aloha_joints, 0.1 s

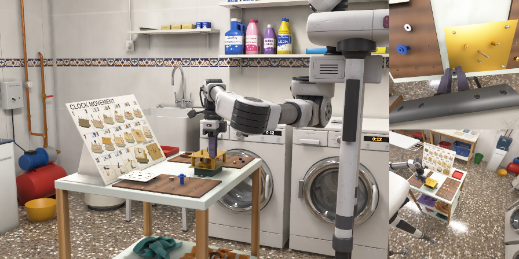R joints -77 92 78 137 80 97 114, 560 49 81, 0 0 -100, 10 -100 0, 14. Torso joints 624. Base. Camera 53 1456 403, 37 -91 -16, -93 -38 0
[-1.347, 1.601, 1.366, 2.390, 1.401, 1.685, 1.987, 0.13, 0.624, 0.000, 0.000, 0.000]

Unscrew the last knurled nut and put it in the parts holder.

[-1.356, 1.645, 1.383, 2.390, 1.381, 1.641, 1.455, 0.00, 0.623, 0.000, 0.000, 0.000]
